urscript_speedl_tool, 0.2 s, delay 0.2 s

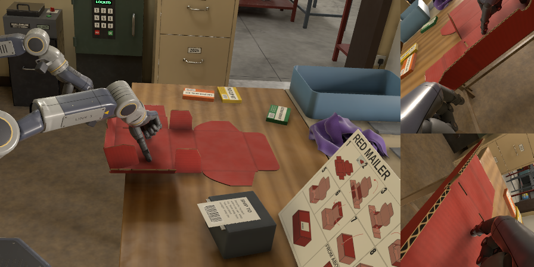R -85 663 1094, 39 92 4, -8 -1 100, 74, tips 14 -14 122, 16 107 123, 7 43 74, -10 41 66, -21 39 60. L -311 649 1251, 0 100 0, -99 0 -11, 71, tips 15 12 123, 15 -105 124, 6 -44 74, -10 -40 66, -21 -39 60. Base. Camera 675, 4 49 87, 100 -9 0

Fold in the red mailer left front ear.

speedl(in_tool([0.004, 0.002, 0.004, 0.02, 0.00, 0.02]), a=5) # right
rq_move(97) # right
set_thumb([0.002, 0.003, 0.005]) # right
set_index([-0.002, -0.005, 0.002]) # right
set_middle([0.000, 0.000, 0.000]) # right
set_ring([0.000, 0.000, 0.000]) # right
set_little([0.000, 0.000, 0.000]) # right
speedl(in_tool([0.000, -0.104, 0.008, 0.01, -0.06, -0.04]), a=5) # left
rq_move(127) # left
set_thumb([0.000, -0.027, -0.009]) # left
set_index([0.000, 0.008, 0.003]) # left
set_middle([0.000, 0.000, 0.000]) # left
set_ring([0.000, 0.000, 0.000]) # left
set_little([0.000, 0.000, 0.000]) # left
set_base([0.000, 0.000, 0.00])
